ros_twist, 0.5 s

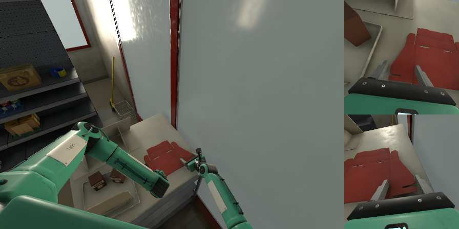R 620 19 19, 60 55 -58, 68 -73 2, 76. L 453 211 34, 48 43 -76, 68 -74 1, 76. Base. Head 12 44. Camera 135 18 864, 70 15 -70, 21 -98 0

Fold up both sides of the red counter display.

right_twist: {linear: {x: 0.000, y: 0.000, z: 0.000}, angular: {x: 0.00, y: 0.00, z: 0.00}}
right_gripper: {position: 0.076}
left_twist: {linear: {x: -0.002, y: -0.002, z: -0.001}, angular: {x: -0.02, y: 0.00, z: 0.00}}
left_gripper: {position: 0.076}
cmd_vel: {linear: {x: 0.000, y: 0.000}, angular: {z: 0.000}}
head: {pan: 0.00, tilt: 0.00}
